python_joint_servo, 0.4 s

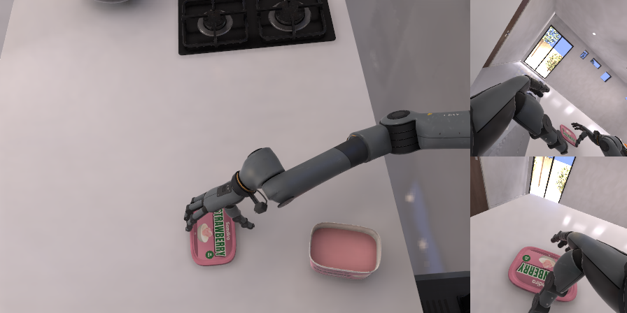R joints 45 33 -31 73 40 -57 42, 761 -185 52, 7 32 -94, 99 -11 4, 96, tips 17 -30 113, 31 122 113, 6 123 114, -20 123 111. L joints -22 32 28 137 -101 44 -125, 451 223 274, 47 -86 -19, -88 -47 -4, 96, tips 17 13 122, 29 -106 124, 6 -107 125, -18 -107 121. Torso joints 717. Camera 671 247 1166, 3 -49 -87, -100 6 -7
right.servo_j([0.787, 0.568, -0.535, 1.269, 0.691, -0.993, 0.729])
right.gripper.move(0.096)
right.move_thumb(0.017, -0.030, 0.113)
right.move_index(0.031, 0.122, 0.113)
right.move_middle(0.006, 0.123, 0.114)
right.move_ring(-0.020, 0.123, 0.111)
left.servo_j([-0.382, 0.561, 0.487, 2.390, -1.771, 0.767, -2.186])
left.gripper.move(0.096)
left.move_thumb(0.017, 0.013, 0.122)
left.move_index(0.029, -0.106, 0.124)
left.move_middle(0.006, -0.107, 0.125)
left.move_ring(-0.018, -0.107, 0.121)
torso.move(0.717)

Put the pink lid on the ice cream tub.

right.servo_j([0.996, 0.454, -0.706, 0.960, 0.549, -1.059, 0.719])
right.move_ring(-0.019, 0.123, 0.111)
left.servo_j([-0.382, 0.561, 0.487, 2.392, -1.771, 0.767, -2.186])
